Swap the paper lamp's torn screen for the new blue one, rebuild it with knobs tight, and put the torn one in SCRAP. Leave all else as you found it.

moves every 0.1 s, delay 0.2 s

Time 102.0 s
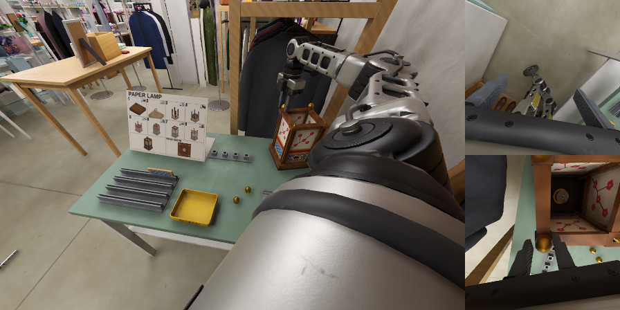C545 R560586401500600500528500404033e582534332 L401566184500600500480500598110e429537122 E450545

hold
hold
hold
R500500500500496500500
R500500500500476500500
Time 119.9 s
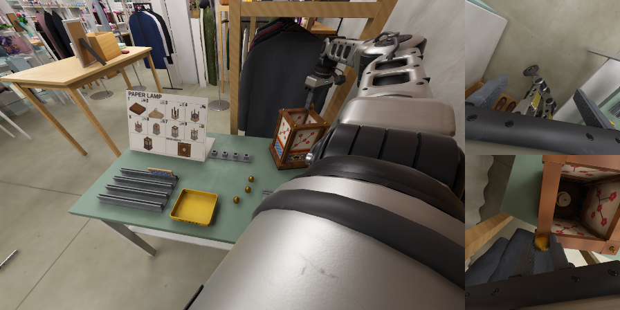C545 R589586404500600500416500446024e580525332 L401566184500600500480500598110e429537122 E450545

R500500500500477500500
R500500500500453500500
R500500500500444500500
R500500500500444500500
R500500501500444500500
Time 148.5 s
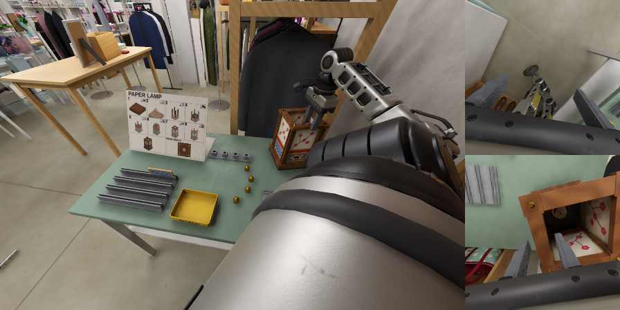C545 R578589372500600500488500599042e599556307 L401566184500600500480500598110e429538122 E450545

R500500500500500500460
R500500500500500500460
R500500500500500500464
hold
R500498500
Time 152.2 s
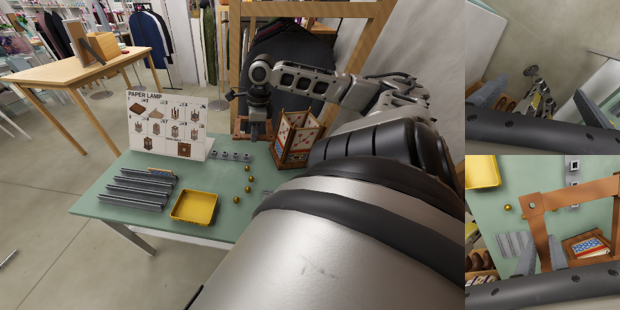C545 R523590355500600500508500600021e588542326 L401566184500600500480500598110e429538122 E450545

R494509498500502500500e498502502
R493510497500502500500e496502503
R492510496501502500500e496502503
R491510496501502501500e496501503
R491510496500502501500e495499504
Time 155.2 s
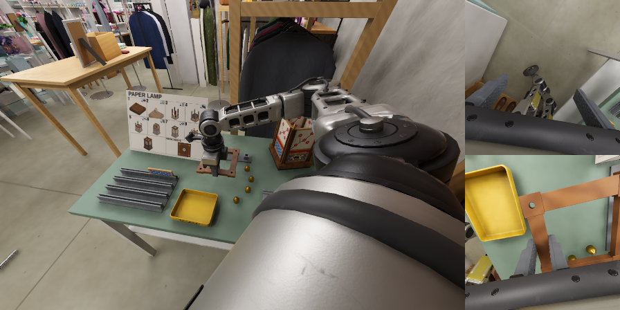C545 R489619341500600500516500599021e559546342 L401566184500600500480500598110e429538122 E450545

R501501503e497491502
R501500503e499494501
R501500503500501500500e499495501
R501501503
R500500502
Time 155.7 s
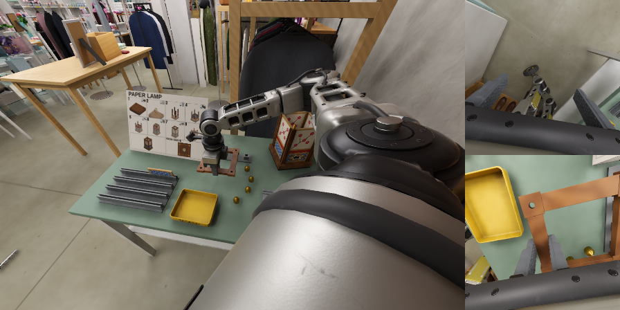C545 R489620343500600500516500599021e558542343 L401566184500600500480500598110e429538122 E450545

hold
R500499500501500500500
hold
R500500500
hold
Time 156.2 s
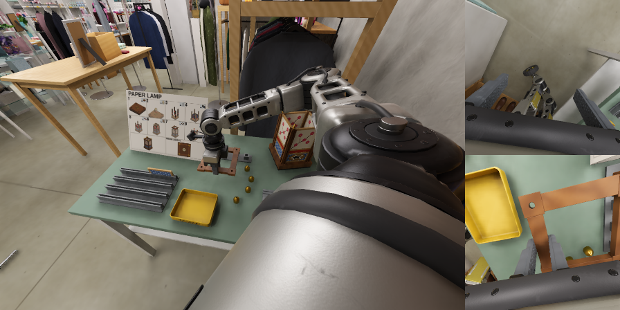C545 R489620344500600500517500599021e558541343 L401566184500600500480500598110e429538122 E450545

R500505500
R500519500
R501533500
R501541500
R500540500500500500500
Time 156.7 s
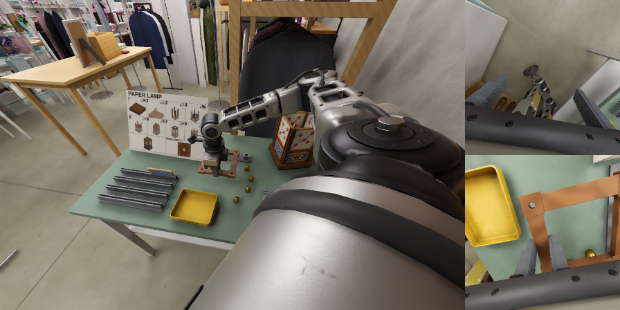C545 R490627344500600500517500599021e556544343 L401566184500600500480500598110e429538122 E450545

R500532500e489510500
R500523500
R500518500
R500515500
R500508500
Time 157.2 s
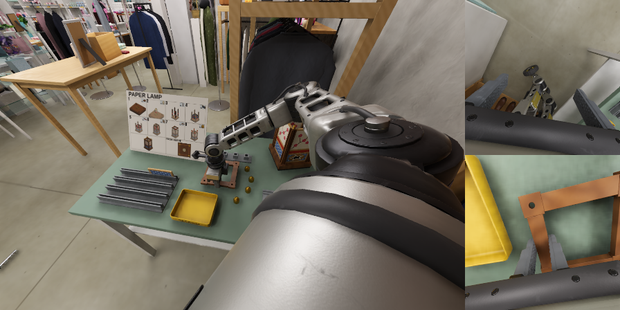C545 R490644344500600500517500599021e551550343 L401566184500600500480500598110e429538122 E450545

hold
hold
R500501500500500500518
hold
hold
hold
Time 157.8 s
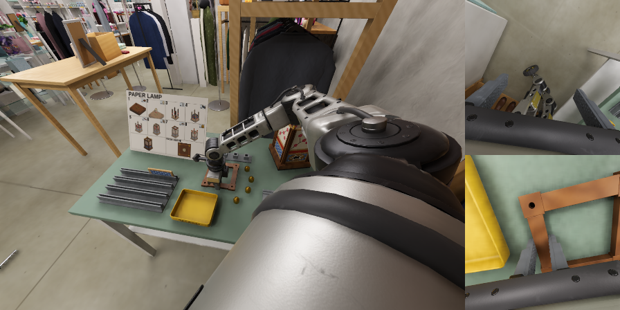C545 R490646344500600500517500599039e550552343 L401566184500600500480500598110e429538122 E450545

R501495501
R502480501
R506466502500499500485
R519460506500498500500
R533460511500497500500
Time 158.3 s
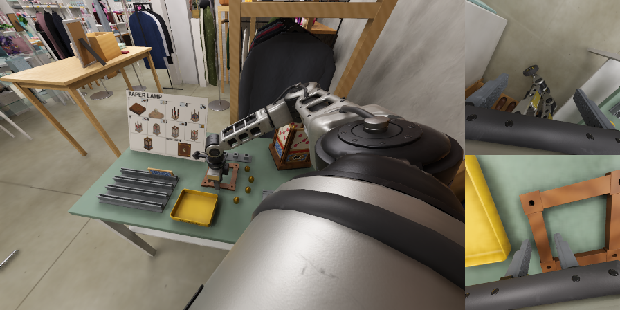C545 R491638344500600500516500599033e554548343 L401566184500600500480500598110e429538122 E450545

R542460514500496500500
R545460514499496500500
R545460515499496500500
R545460515500495500500
R546460515500495499500
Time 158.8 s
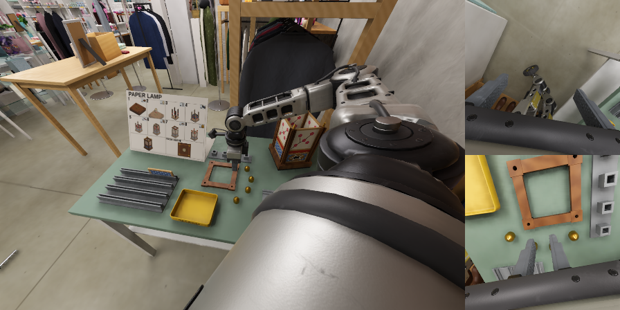C545 R512616351499600500510500600024e578537334 L401566184500600500480500598110e429538122 E450545

R546461515500496499500
R545461515500496500500e531495471
R545460515500495500500e526499471
R545461515499495499500
R547464515499496499500
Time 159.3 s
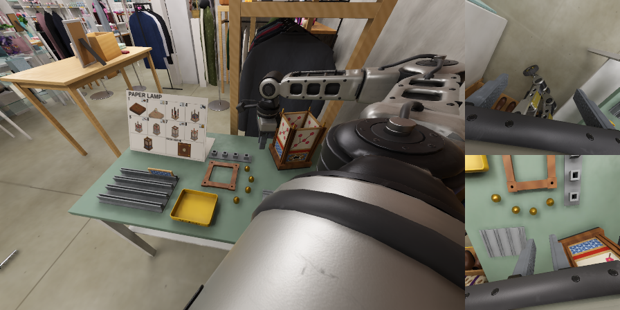C545 R536594359499600500501500600024e596532318 L401566184500600500480500598110e429538122 E450545

R551470516500496499500
R554477518500495500500
R557487519500495500500e509501485
R554496518500496499500e507503488
R544500514500497499500
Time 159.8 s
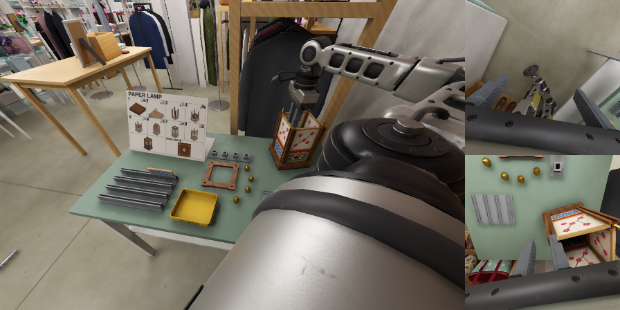C545 R564580368499600499492500600024e603531308 L401566184500600500480500598110e429538122 E450545

R530500510500498499500
R515501505501499499500
hold
hold
hold
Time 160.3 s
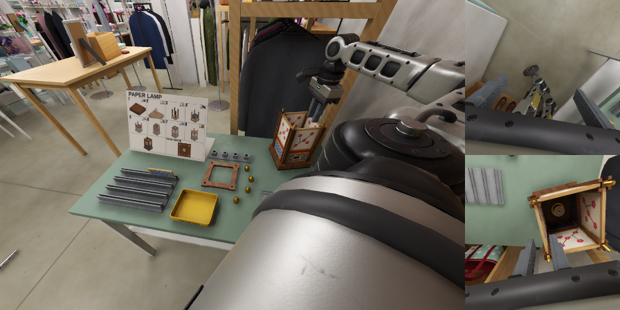C545 R578580372500600500489500599024e605531305 L401566184500600500480500598110e429538122 E450545

hold
R499510500
R498521500
R499527500
R500527500
R500524500
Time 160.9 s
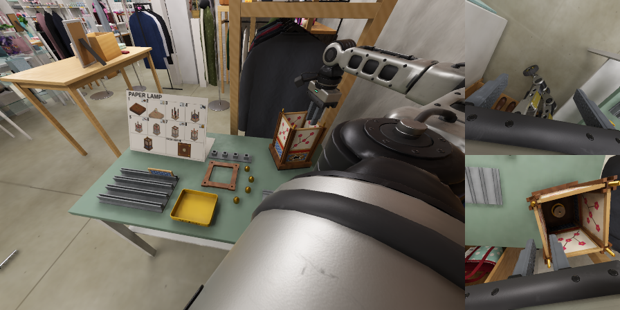C545 R578586372500600500489500599024e605531305 L401566184500600500480500598110e429538122 E450545

R500519500
R500511500
hold
hold
R500499500500499500476
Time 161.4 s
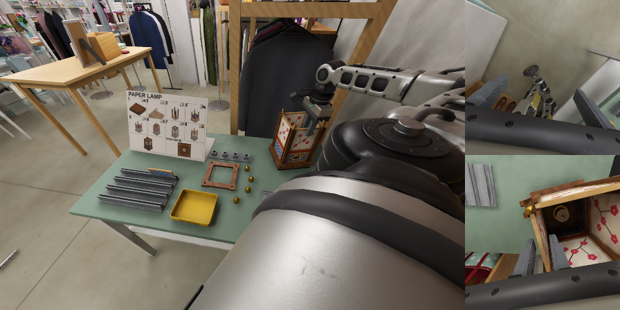C545 R578596372500600500489500599024e604532306 L401566184500600500480500598110e429538122 E450545

hold
hold
hold
R500498500
R500487500
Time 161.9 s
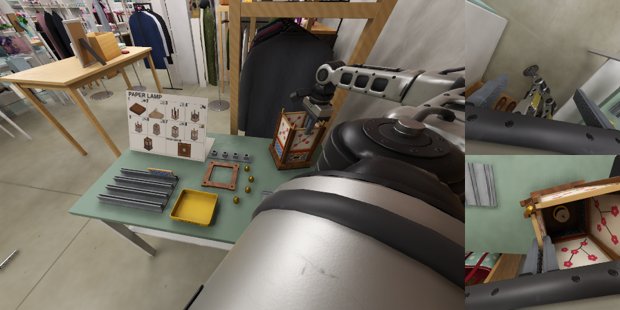C545 R578596372500600500488500599005e604532306 L401566184500600500480500598110e429538122 E450545

R500474500e501501498
R500465500e500502500
R500463500
R500463500
R500463500
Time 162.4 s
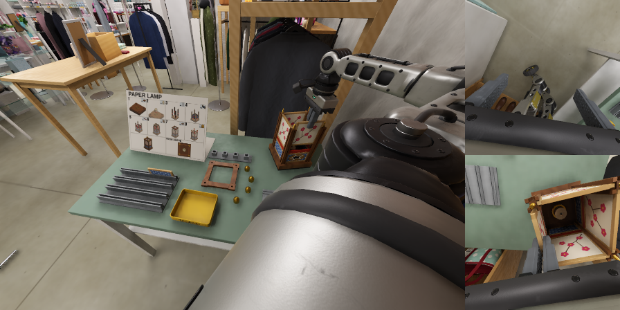C545 R578584372500600500488500599005e605532305 L401566184500600500480500598110e429538122 E450545

R500462500
R500464500e496489506
R500470500e497485503
R499477500e497486503
R499487500
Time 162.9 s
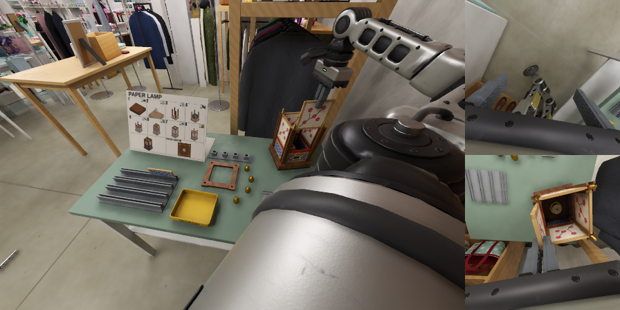C545 R578564372500600500488500599005e603527307 L401566184500600500480500598110e429538122 E450545

R500495500
hold
hold
R483497496500501500500e499490499
R465493491500502500500e496482502
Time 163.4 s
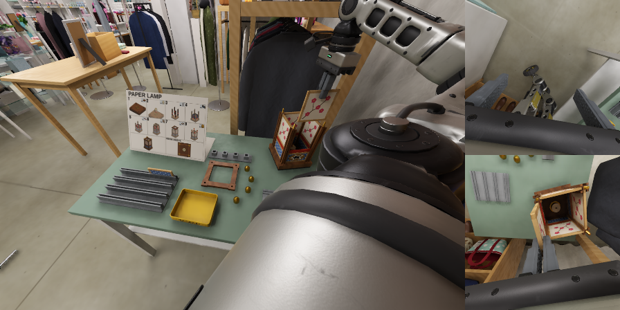C545 R578559372500600500488500599005e603525308 L401566184500600500480500598110e429538122 E450545

R450494486501503500500e494480504
R443498484501503501500e492490510
R440502483501503501500
R440505484501503501500
R440510484501503501500
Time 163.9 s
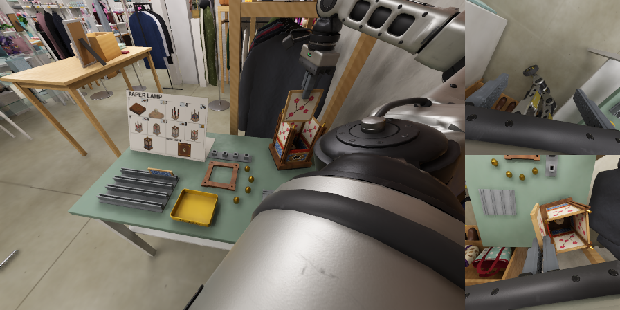C545 R555558366501600502492498600005e599519312 L401566184500600500480500598110e429538122 E450545

R441515484501503501500
R443519484501503500500
R444521485501503500500
R444523485501503501500
R444523485501503501500
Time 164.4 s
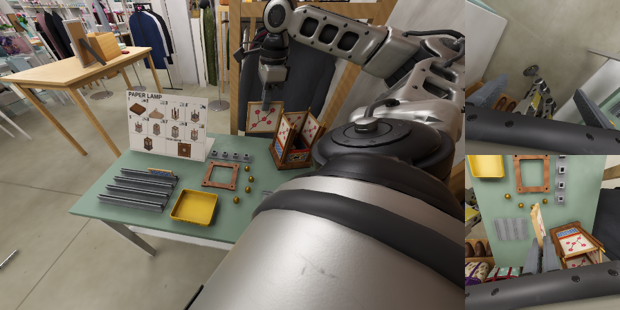C545 R521566357501600504499496600005e585529329 L401566184500600500480500598110e429538122 E450545

R444523484501503500500e453530526
R444522484501503500500
R444522485501503500500
R444523484501503500500e448518512
R444522484501503501500e448510508
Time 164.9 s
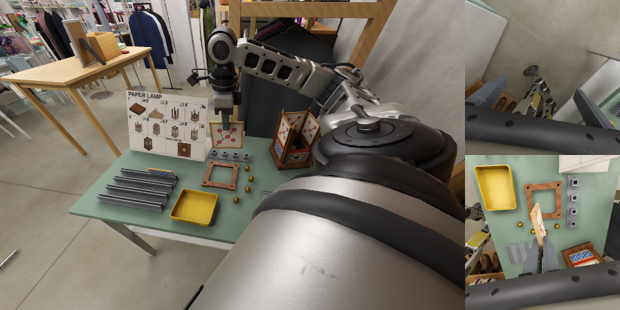C545 R491578349501600506504494600005e559545342 L401566184500600500480500598110e429538122 E450545

R444522485501503501500e450505505
R445523485501503501500e447508500
R444522485502503501500e446511495
R444522485501503501500e447510491
R444523485501503500500
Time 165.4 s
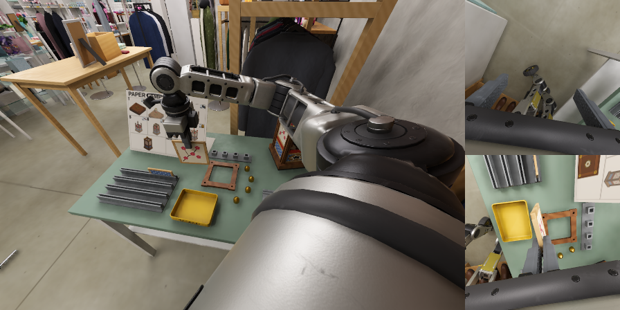C545 R464589341501600507510493599005e530550344 L401566184500600500480500598110e429538122 E450545

R444523485501503500500
R445523485501502501500
R449522486501502501500
R456522488501502501500
R472522493
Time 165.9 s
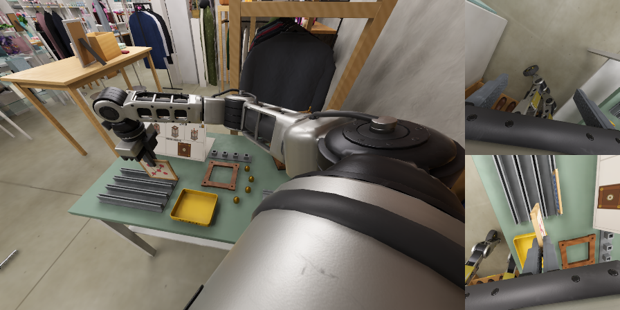C545 R434601333502600509515491598005e502554333 L401566184500600500480500598110e429538122 E450545

R488522499501501501500
R498515501
R500506501500500500500
hold
hold
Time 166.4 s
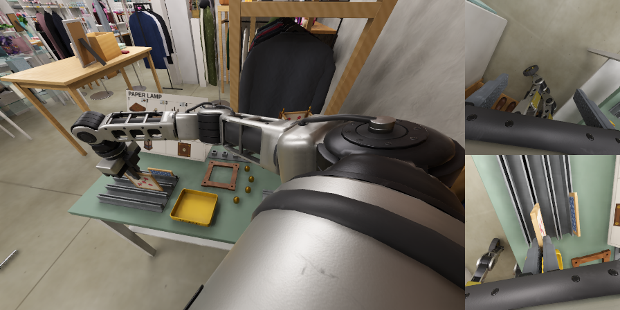C545 R423611330502599510517489598005e494557327 L401566184500600500480500598110e429538122 E450545

R499504499
R499508497
R499509497
R499506499
R500504499
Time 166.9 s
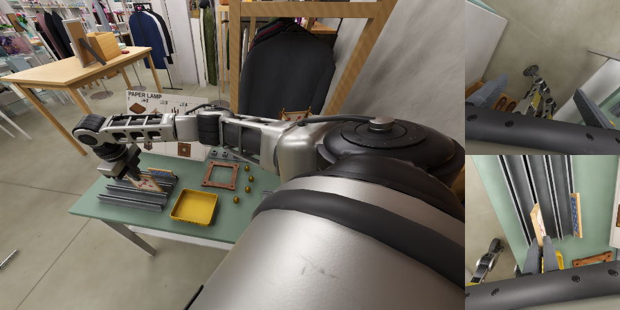C545 R423613330502599510517490598005e494558326 L401566184500600500480500598110e429538122 E450545

R500503498
R500502497
R499502497
R500503499498500500500
R500505502497500501500
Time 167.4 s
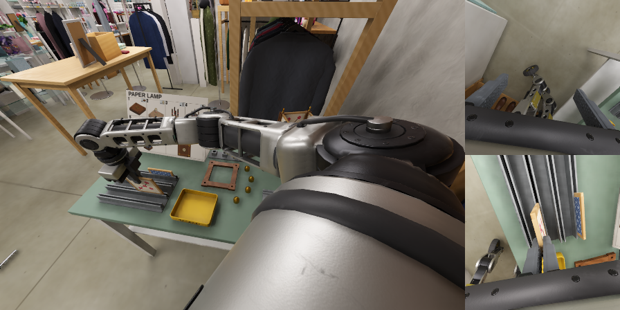C545 R423615329502599511517489598005e494559326 L401566184500600500480500598110e429538122 E450545

R500505502497500501500
hold
R500499499499500500500
hold
R500500499
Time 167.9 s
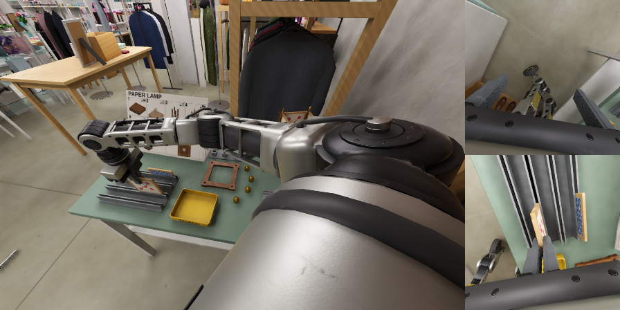C545 R423616330501600509517491598005e494559326 L401566184500600500480500598110e429538122 E450545

R500505501496500500500
R501511504494500501500
R501514504494500501500
R501512504495500501500
R500507502497500501500
hold
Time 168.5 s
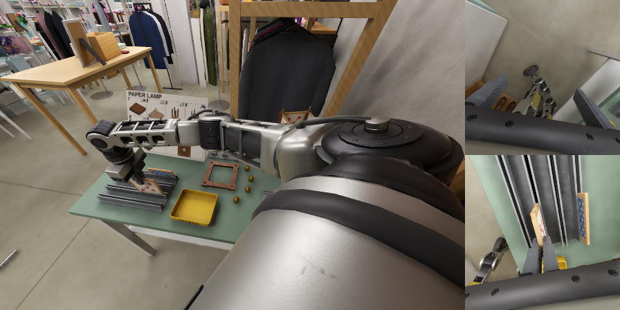C545 R423621331501600502517498599005e495561325 L401566184500600500480500598110e429538122 E450545

R500500500
hold
R500500500499500500518
hold
R500500500500500500500
hold
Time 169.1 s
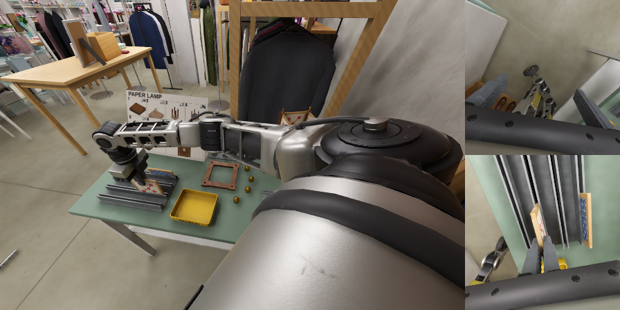C545 R423622331500600499517500599023e495561325 L401566184500600500480500598110e429538122 E450545

R500498501
R500484501
R503469501
R516465504500499500504e517487518
R531470508500498500500e531489525
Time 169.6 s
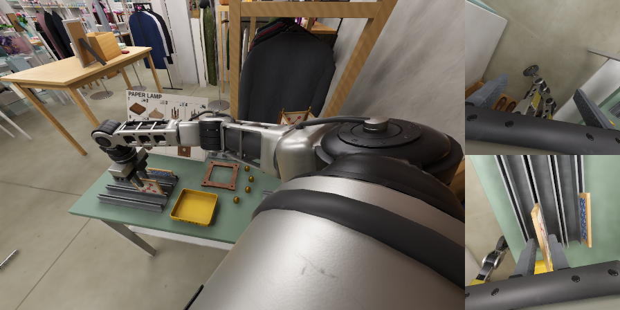C545 R423617332500600500517500599023e496559327 L401566184500600500480500598110e429538122 E450545

R546478513500498500500
R556484515499497500500
R561488516499497499500
R561488516499497499500
R561488515499497499503
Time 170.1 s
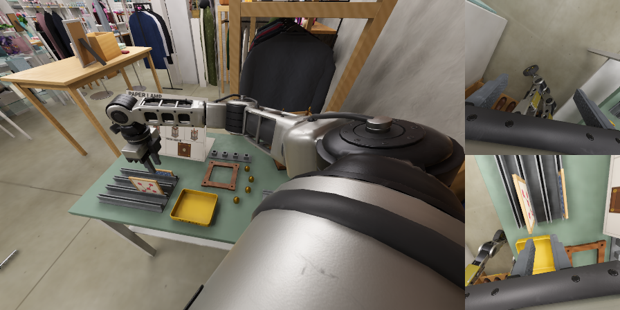C545 R445604337499600500513500599027e520556340 L401566184500600500480500598110e429538122 E450545

R561487516500497499500
R561487516500496499495
R561487516
R561488516499497500500
R560487516499496500500
